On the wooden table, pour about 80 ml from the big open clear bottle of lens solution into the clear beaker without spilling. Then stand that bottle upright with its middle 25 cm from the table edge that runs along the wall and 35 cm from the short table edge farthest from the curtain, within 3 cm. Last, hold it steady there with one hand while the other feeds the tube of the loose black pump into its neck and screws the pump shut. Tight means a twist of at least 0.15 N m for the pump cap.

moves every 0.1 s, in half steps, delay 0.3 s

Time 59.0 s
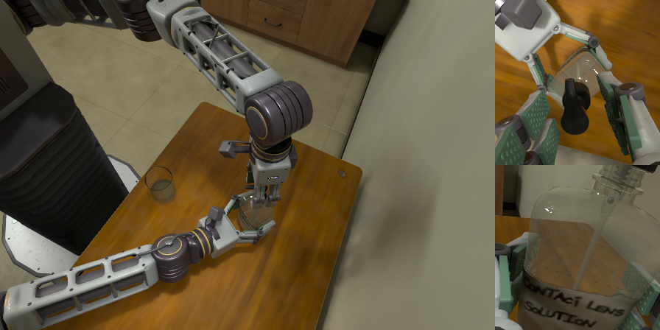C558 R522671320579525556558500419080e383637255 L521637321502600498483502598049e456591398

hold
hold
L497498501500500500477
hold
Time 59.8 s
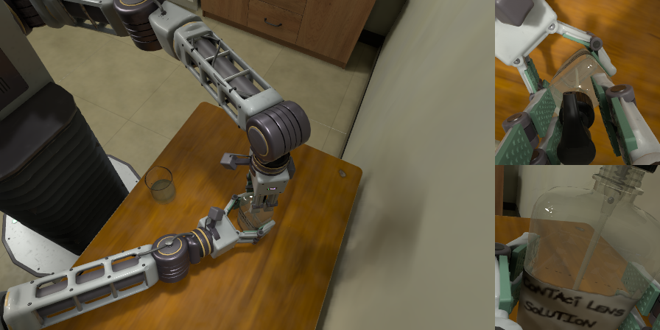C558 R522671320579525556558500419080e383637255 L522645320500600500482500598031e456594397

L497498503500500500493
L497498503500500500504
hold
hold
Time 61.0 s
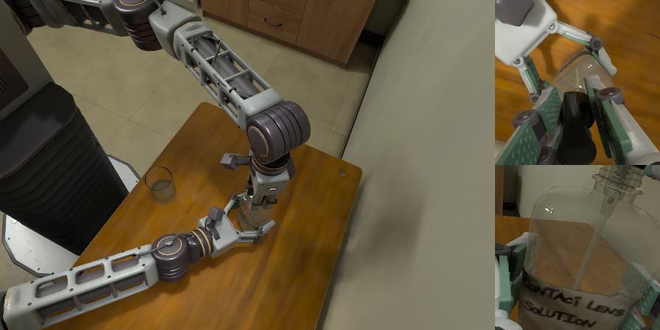C558 R522671320579525556558500419080e383637255 L522645320500600500483500598026e456594397

L498502504500584500500
L498502504500586500500e495504485
L498502504500586500500
L498502504500586500500
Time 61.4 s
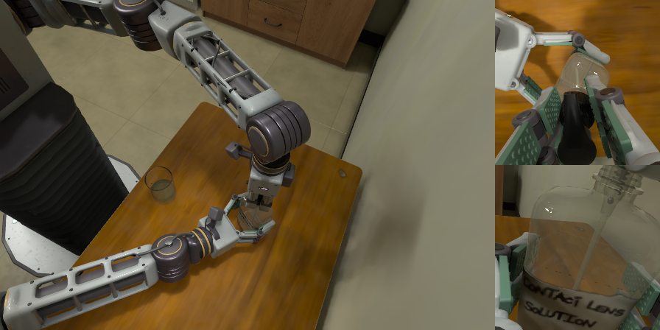C558 R522671320579525556558500418080e383637255 L522645320500600500519500598026e456594397

L498502504501586498500
L498502504501586498500
L498502504500586500500
L498500504500586500500e495504487
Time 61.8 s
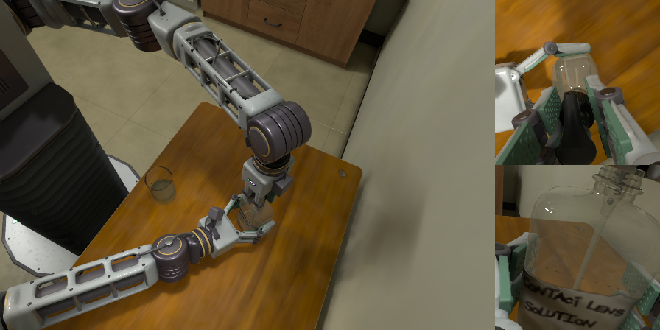C558 R522671320579525556558500418080e383637255 L522645320500600500577500564026e455595396

L498500504501588498500
L498500504501586498500
L498500504501586498500
L498500504500584500500
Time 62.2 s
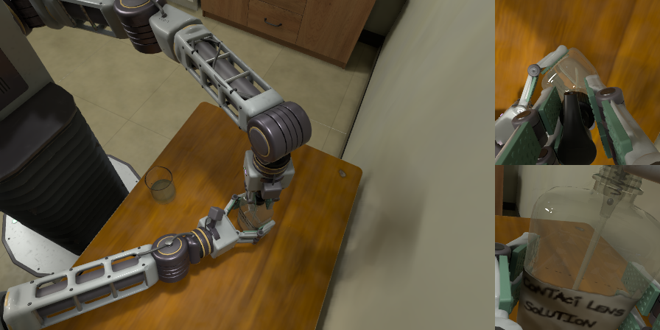C558 R522671320579525556558500418080e383637255 L522645320500600500600500509026e456595396

L498500504500584500500e493502491
L498500504501586498500
L498500504501586498500
L498500504500586500500
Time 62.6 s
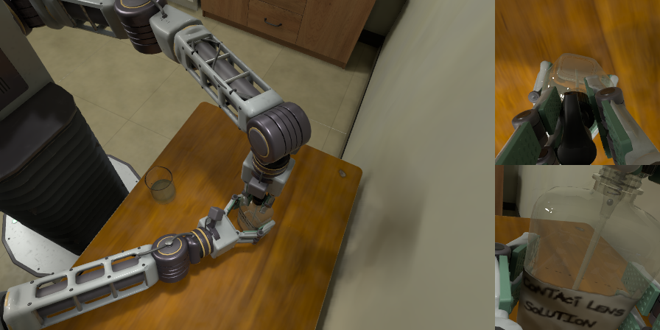C558 R522671320579525556558500418080e383637255 L521645320499600501586501450026e456596396

L498500504498584499500
L498500504499584497500
L498500504501584498500e496502490
L499500502500584500500
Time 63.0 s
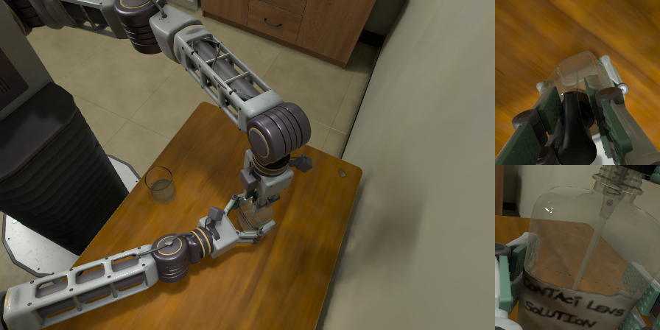C558 R522671320579525556558500418080e383637255 L521645320499600501542501409026e456596396

L498498504500586500500
L498498504498584499500
L498498504498572499500
L499498502500554500517
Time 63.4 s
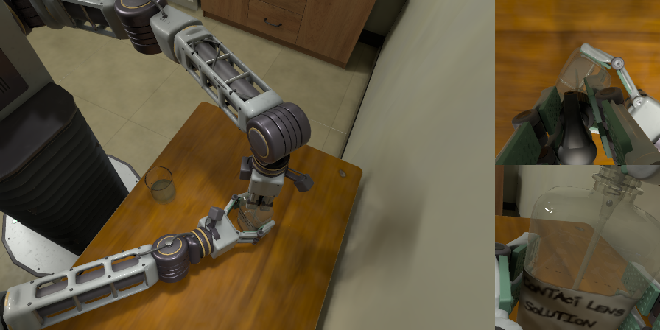C558 R522671320579525556558500418080e383637255 L521645320500600501490501400026e456596396

L499498502500532500500
hold
hold
hold
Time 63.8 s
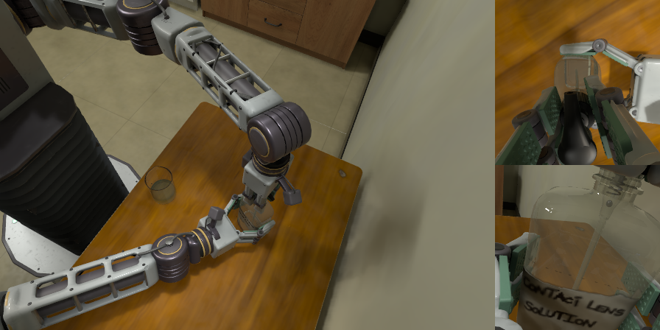C558 R522671320579525556558500418080e383637255 L522645320499600501437500423028e456597396

L495498502498484499500e499494493
L495498502500460500500
L497496503500438500500
L497498501500424500500
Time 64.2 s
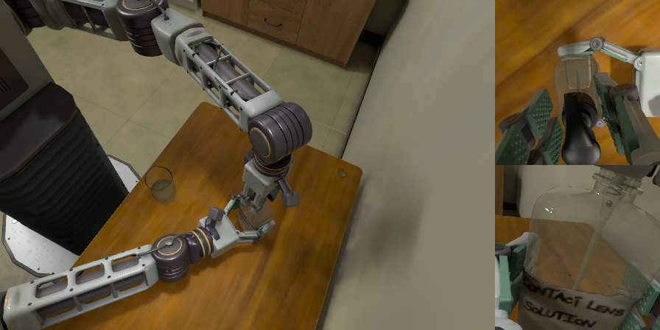C558 R522671320579525556558500419080e383637255 L522645320499600501433500426043e456597396

L499498502500418500500
L497498503500416500500
L497498503500416500500
L497498503500416500500e496500490
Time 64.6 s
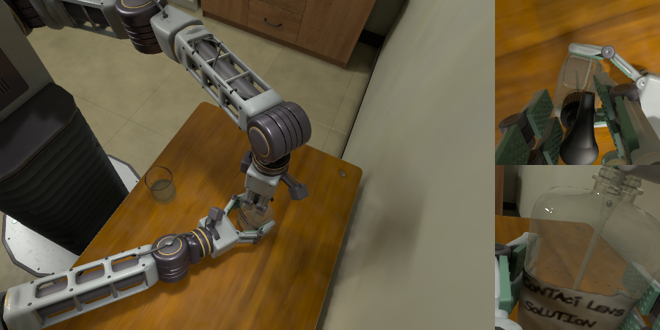C558 R522671320579525556558500419080e383637255 L522645320500600500466500406043e456596396

L497498501500416500500
L497498501500416500500
L497500503500416500500
L497498503500416500500e496502490
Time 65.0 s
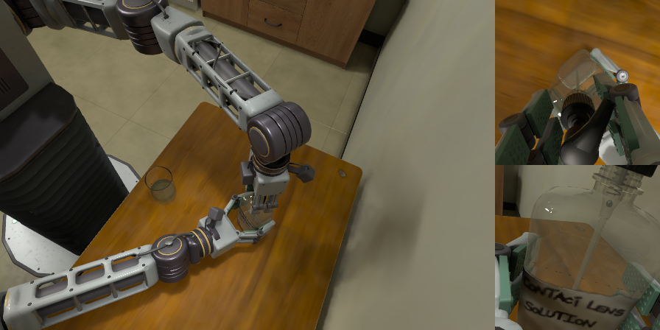C558 R522671320579525556558500419080e383637255 L522645320500600500526500403043e456596396

L497498503500416500500
L497496503500416500500
L497498503500416500500e495500485
L497498501500416500500
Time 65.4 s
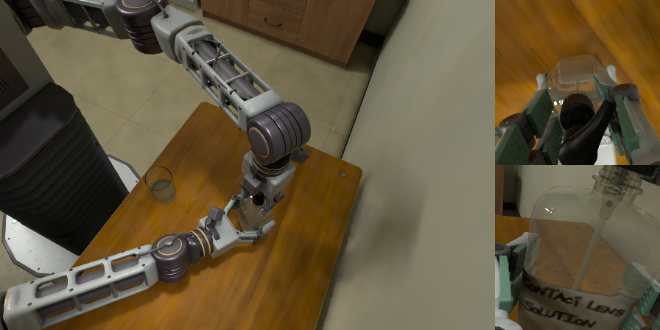C558 R522671320579525556558500419080e383637255 L522645320500600500576500435043e456596397

L497498501500416500500
L497496501500416500500
L497498503500416500500
L497498503500416500500e494498489
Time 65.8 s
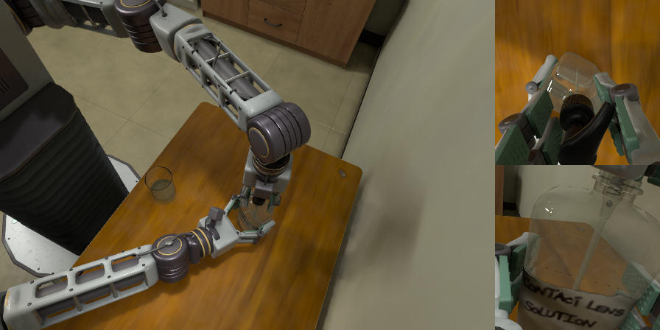C558 R522671320579525556558500419080e383637255 L522645320500600501599500489043e456595396

L497498503500416500500
L497496501500416500500
L496498500500416500500
L496498500500416500500
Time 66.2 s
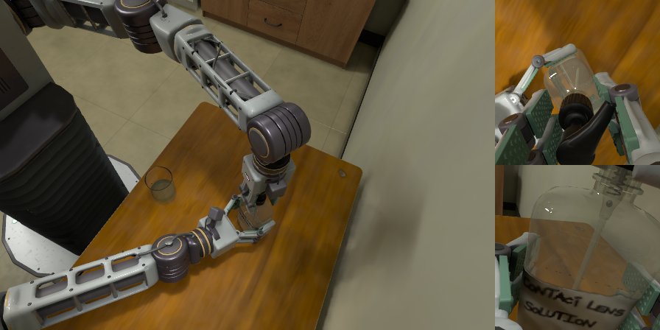C558 R522671320579525556558500419080e383637255 L522646320500600501588500547043e456595396

L497498501498416499500e498500490
L497500501500416500500
L497498503500416500500
L497498503500416500500
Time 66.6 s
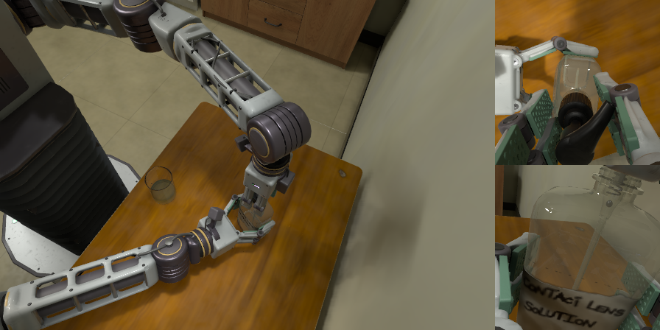C558 R522671320579525556558500419080e383637255 L522645320500600501545499589043e456595396

L498498504500416500500
L497498501500414500500e491498485
L497498501500412500500
L497496501500412500500
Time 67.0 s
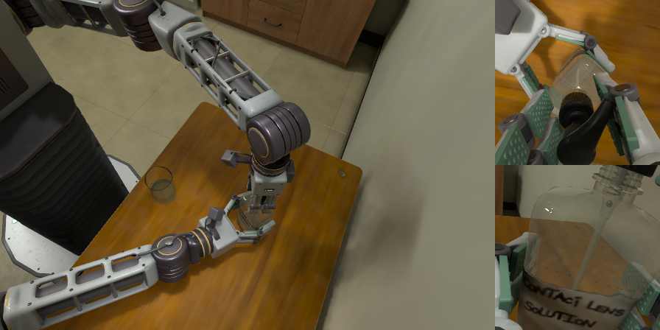C558 R522671320579525556558500419080e383637255 L522645320500600501486499599043e456594396

L497498503499414502500
L497498503500414500500
L497498503500412500500
L497498501500412500500e494500489
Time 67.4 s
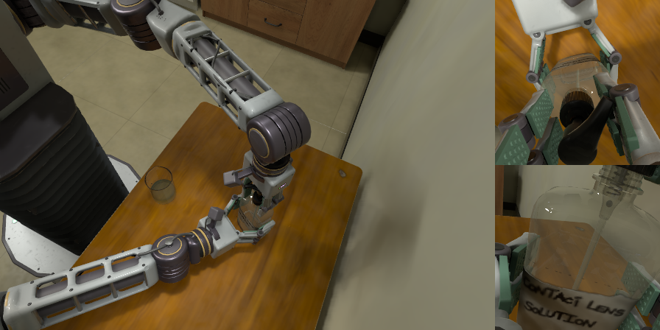C558 R522671320579525556558500419080e383637255 L522645320500600501431499572043e455593396

L497498503500412500500
L497496503500414500500e492492488
L497498503500428500500
L499496502500446500500
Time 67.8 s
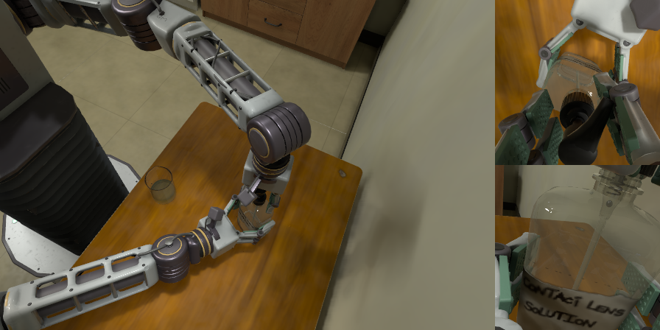C558 R522671320579525556558500419080e383637255 L522645320500600501403500526043e455593396

L499498502500468500500
hold
L497498503
hold
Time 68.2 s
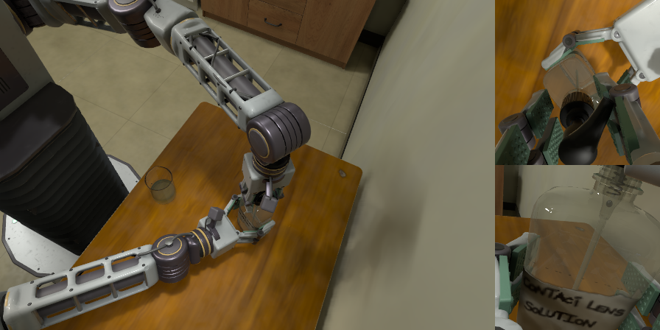C558 R522671320579525556558500419080e383637255 L522645320500600501405500467043e455592395

hold
hold
L497498503498500499477
hold
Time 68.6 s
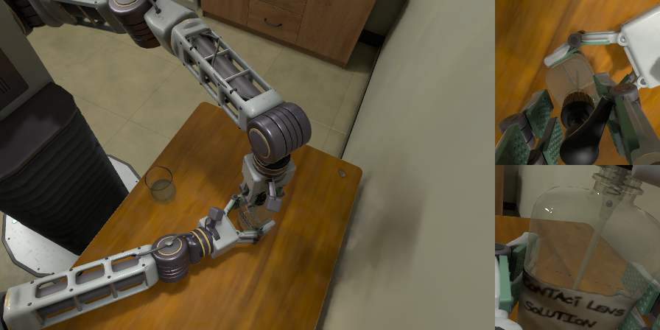C558 R522671320579525556558500419080e383637255 L522645320500600501408500462043e455592395

L497498503500500500500
L497498501
hold
hold
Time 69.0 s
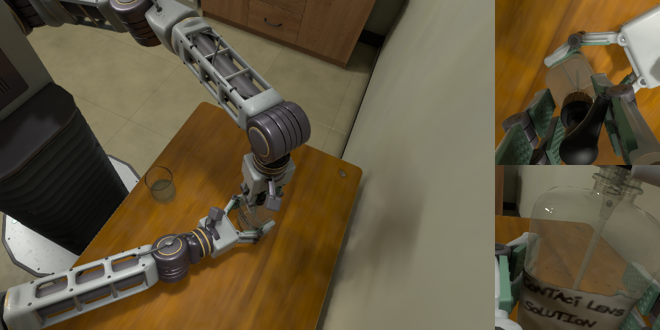C558 R522671320579525556558500419080e383637255 L522645320500600500408500462032e455591397

L497498503500500500493
L497502501500500500504
L497502501500508500500
L497504501500530500500e493502486
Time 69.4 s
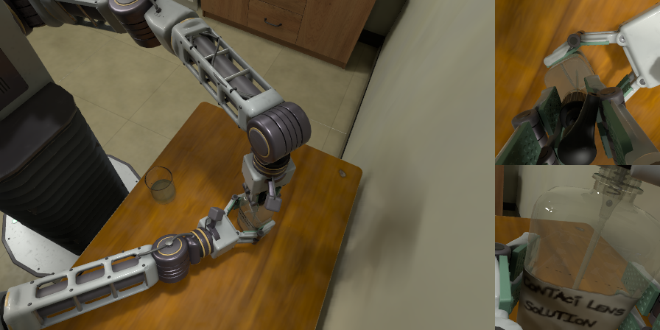C558 R522671320579525556558501419080e383637255 L522645320500600500408500462026e455592396

L498504504500554500500
L498504504500572500500e501520492
L498504504500580500500e505534493
L498502504500584500500
